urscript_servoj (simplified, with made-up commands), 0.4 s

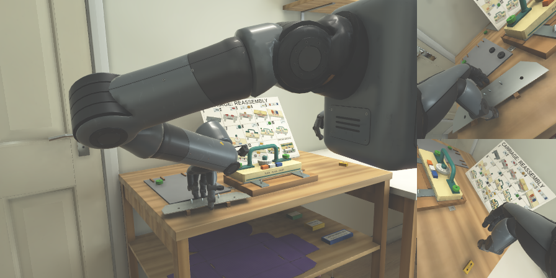R joints 49 49 -33 73 79 -66 -27, 703 -269 123, 0 -1 -100, 70 72 -1, 31, tips 17 23 124, 26 70 125, 6 71 125, -13 40 66. L joints 9 80 -47 130 14 -58 82, 472 279 24, 1 2 -100, -99 -15 -2, 66, tips 17 -5 124, 27 -88 125, 6 -88 125, -13 -40 66. Torso joints 678. Base. Camera -379 467 356, 96 -23 -18, -24 -97 -4
right: servoj([0.8533, 0.8510, -0.5728, 1.2730, 1.3742, -1.1590, -0.4694])
right: rq_move(172)
right: set_thumb([0.017, 0.023, 0.124])
right: set_index([0.026, 0.070, 0.125])
right: set_middle([0.006, 0.071, 0.125])
right: set_ring([-0.013, 0.040, 0.066])
left: servoj([0.1546, 1.3894, -0.8285, 2.2716, 0.2521, -1.0065, 1.4284])
left: rq_move(78)
left: set_thumb([0.017, -0.005, 0.124])
left: set_index([0.027, -0.088, 0.125])
left: set_middle([0.006, -0.088, 0.125])
left: set_ring([-0.013, -0.040, 0.066])
set_torso([0.678])
set_base([0.000, 0.000, 0.0000])

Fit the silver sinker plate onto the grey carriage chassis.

right: set_index([0.025, 0.070, 0.125])
left: servoj([0.1531, 1.3851, -0.8305, 2.2682, 0.2474, -1.0047, 1.4289])
left: rq_move(100)
left: set_thumb([0.017, -0.010, 0.124])
left: set_index([0.027, -0.084, 0.125])
left: set_middle([0.006, -0.083, 0.125])
